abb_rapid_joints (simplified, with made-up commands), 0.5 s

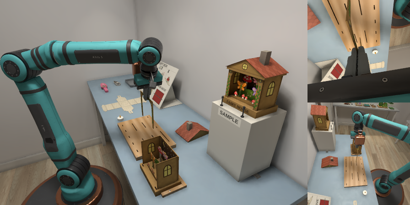R joints 39 -13 103 16 100 -121, 424 -216 246, 4 32 -95, -99 12 0, 1. Camera 65 -889 587, 46 78 -44, 85 -52 -3
MoveAbsJ [39.2,-13.4,102.9,16.3,100.2,-120.9], v10, fine, tool0;
g_MoveTo 0.9;

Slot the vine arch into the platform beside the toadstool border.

MoveAbsJ [55.0,-9.7,96.1,12.8,107.3,-135.9], v300, fine, tool0;
g_MoveTo 0.0;
